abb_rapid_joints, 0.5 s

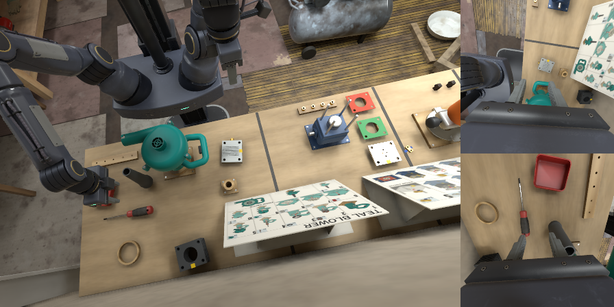R joints -11 35 -8 92 -18 57 -75, 488 -183 167, 1 0 -100, -100 0 -1, 48. L joints 22 -8 31 96 -16 95 -79, 306 268 403, 0 0 -100, 100 5 0, 46. Torso joints 525. Base. Camera 714 242 888, -36 -3 -93, 19 98 -10
T_ROB_R: MoveAbsJ [-11.2,35.0,-8.2,91.8,-18.0,56.7,-75.2], vmax, fine, tool0;
T_ROB_R: g_MoveTo 47.9;
T_ROB_L: MoveAbsJ [21.9,-8.1,31.1,95.9,-16.0,94.8,-78.8], vmax, fine, tool0;
T_ROB_L: g_MoveTo 45.8;
Set_torso [524.9];
Set_base [0.0,0.0,0.0];

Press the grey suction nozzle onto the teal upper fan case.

T_ROB_R: MoveAbsJ [-18.4,26.2,-7.4,103.8,-19.2,56.5,-66.7], vmax, fine, tool0;
T_ROB_L: MoveAbsJ [21.9,-8.0,31.2,95.8,-16.1,94.8,-78.7], vmax, fine, tool0;
Set_base [0.2,0.2,0.0];
